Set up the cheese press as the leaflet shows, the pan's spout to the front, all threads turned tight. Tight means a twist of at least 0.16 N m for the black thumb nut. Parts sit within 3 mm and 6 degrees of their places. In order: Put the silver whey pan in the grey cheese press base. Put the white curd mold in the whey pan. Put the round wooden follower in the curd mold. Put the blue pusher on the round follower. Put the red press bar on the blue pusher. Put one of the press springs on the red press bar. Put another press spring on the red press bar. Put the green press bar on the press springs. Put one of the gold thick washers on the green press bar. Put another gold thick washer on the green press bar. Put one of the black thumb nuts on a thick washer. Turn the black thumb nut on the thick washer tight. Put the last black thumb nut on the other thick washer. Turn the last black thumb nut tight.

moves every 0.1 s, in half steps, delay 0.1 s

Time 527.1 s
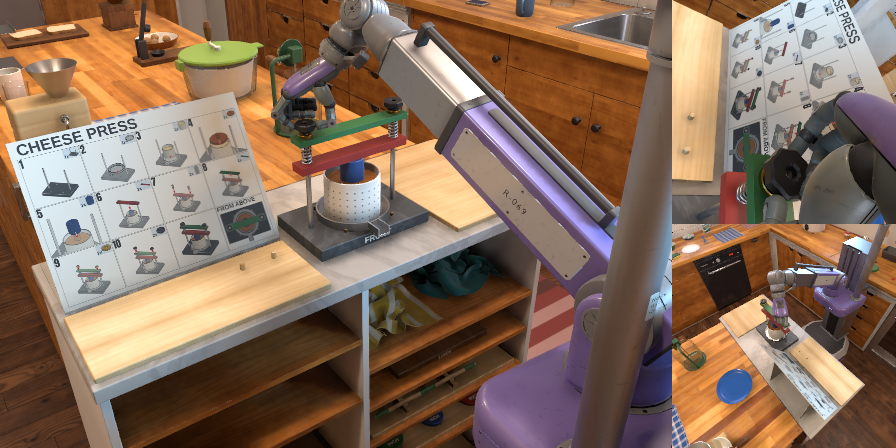C530 R483619534501600500400501493018t517523604i517574606m506536587r491532579l482532570e525579522

R504498500500548500500t501508498i501493497m500498496r500499496l501499496
R504498498500596500500i501492497m500498496r500499496l502499496
R504498496500626500500t500508498i501492497m500498496r500499496l502499496
R504498498502634500500m501498496r500499496l502500496
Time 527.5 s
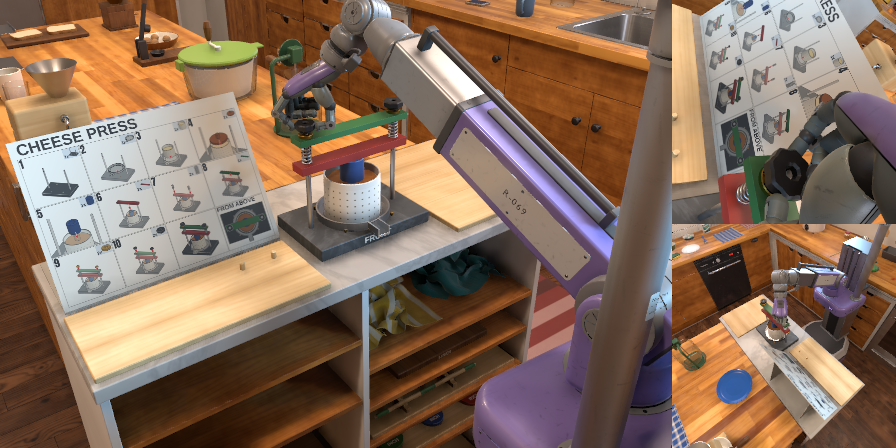C530 R484619534501600499402501521015t517524604i517573605m506534583r491531576l483531567e526580515

R504498498502636500500t501507498m501499496r500499496l501499496
R502498498504636500500m500499496r500499496l501499496
R502496498502634500500m500499496r500499496l500500497
R502496498502634500500t501505499i501494498
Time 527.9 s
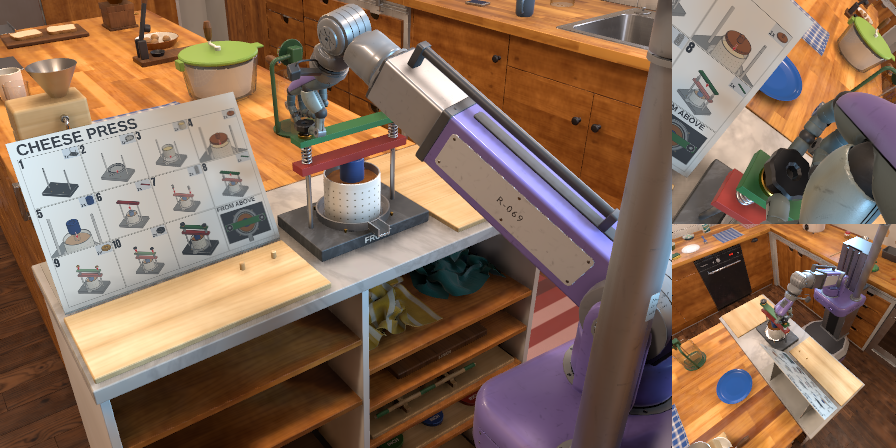C530 R484619534500600499455501589014t516524604i517573605m507533579r491530572l484530561e517580497

R500498498502636498500t500502500i500498500m500500501r500500501l500500501
R500496498502628498500t499500500i500501500m500501503l500500502
R500496500502584498500r500501502
R502498500500530498500t500499500i500501499
